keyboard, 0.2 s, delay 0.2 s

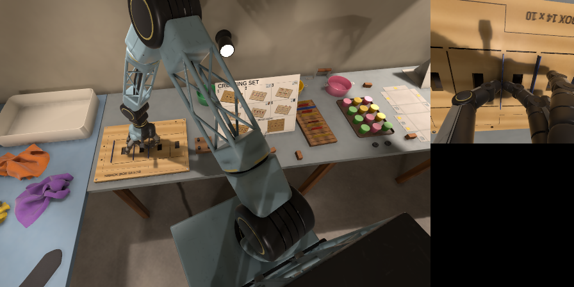R -339 879 575, -8 100 1, -99 -8 -14, 0, tips 0 -14 176, 30 98 175, 0 10 177, -30 99 175. Base. Head -25 56. Camera 922, 0 83 55, 100 0 0

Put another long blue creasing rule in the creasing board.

> z10 thumb 0 -1 1 index 0 15 -9 middle 0 3 1 ring 0 14 -9
